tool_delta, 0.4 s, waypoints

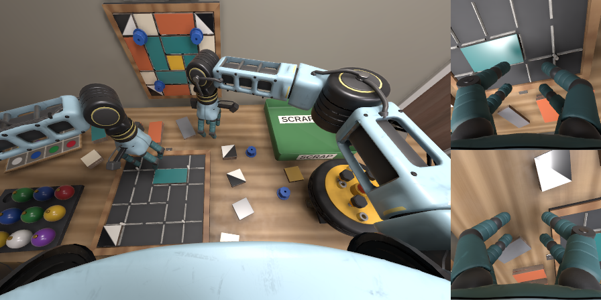R -51 447 371, 0 100 0, -18 0 -98, 42, tips 19 -29 131, 19 29 131, -19 29 131, -19 -30 131. L -242 447 243, 1 100 0, -98 1 20, 42, tips 19 29 131, 19 -29 131, -19 -29 131, -19 29 131. Base. Head -2 58. Camera 528, 0 85 53, 100 0 0

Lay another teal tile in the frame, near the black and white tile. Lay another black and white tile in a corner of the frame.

R577548505500500463501t500500500i500501500m500501500r500500500 L448634484500500469501t500500500i500499500m500499500r500500500 B500500500
